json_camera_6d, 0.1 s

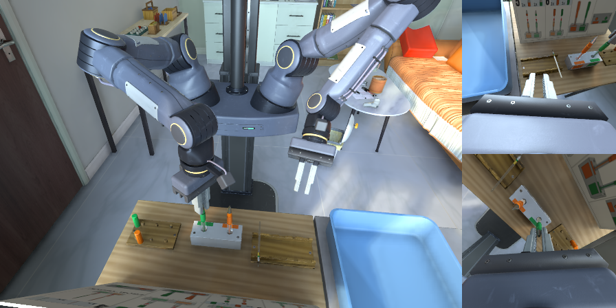R -69 123 638, 0 78 62, -66 47 -59, 10. L 180 86 684, -29 95 -16, -93 -23 29, 15. Base. Camera 1401, 0 -78 -62
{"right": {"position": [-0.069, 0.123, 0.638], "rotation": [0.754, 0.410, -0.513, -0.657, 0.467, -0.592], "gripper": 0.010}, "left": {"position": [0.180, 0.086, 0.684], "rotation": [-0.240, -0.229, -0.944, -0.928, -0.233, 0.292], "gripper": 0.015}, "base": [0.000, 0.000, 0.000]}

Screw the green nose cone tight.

{"right": {"position": [-0.069, 0.124, 0.639], "rotation": [0.396, 0.574, -0.717, -0.918, 0.244, -0.312], "gripper": 0.007}, "left": {"position": [0.180, 0.086, 0.684], "rotation": [-0.240, -0.228, -0.944, -0.928, -0.232, 0.292], "gripper": 0.015}, "base": [0.000, 0.000, 0.000]}
